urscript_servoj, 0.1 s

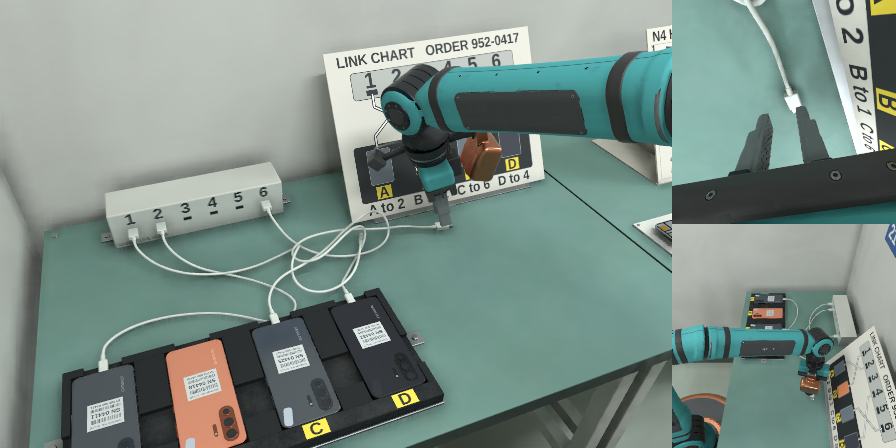R joints -21 1 110 -15 79 126, 596 146 865, -5 -29 -95, 98 -18 0, 26. Camera -71 547 1433, 75 -23 -62, -30 -96 0
servoj([-0.3678, 0.0176, 1.9169, -0.2620, 1.3714, 2.1970])
rq_move(194)

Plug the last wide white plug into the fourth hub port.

servoj([-0.3649, 0.0341, 1.9472, -0.2865, 1.2957, 2.0948])
